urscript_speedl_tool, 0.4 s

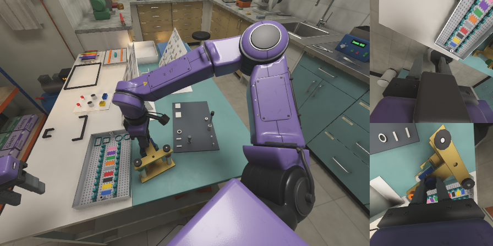R -149 459 314, 0 100 0, 4 0 -100, 26. L -402 399 111, 0 100 0, 86 0 51, 42. Base. Head -40 49. Camera 600, 0 75 66, 100 0 0

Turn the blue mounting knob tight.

speedl(in_tool([0.000, 0.000, 0.000, 0.00, 0.00, 0.00]), a=5) # right
rq_move(156) # right
speedl(in_tool([0.000, 0.000, 0.000, 0.00, 0.00, 0.00]), a=5) # left
rq_move(142) # left
set_base([0.000, 0.000, 0.000])
set_head([0.00, 0.00])
